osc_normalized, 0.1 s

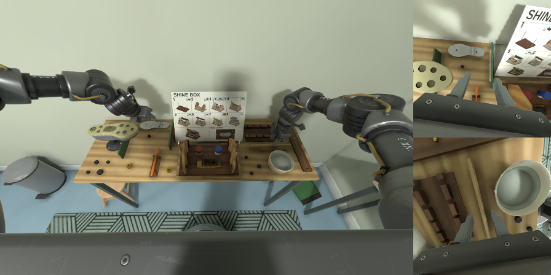R 598 -381 895, -1 0 -100, -100 -2 1, 40. L 636 283 1045, 49 -8 -87, -17 -99 0, 52. Base. Camera 124 -1 1565, 60 -1 -80, -1 -100 0

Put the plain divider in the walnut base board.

[0.001, -0.002, -0.071, 0.000, -0.006, 0.000, 0.28, 0.000, 0.000, 0.000, 0.000, 0.000, 0.000, 0.06, 0.000, 0.000, 0.000]
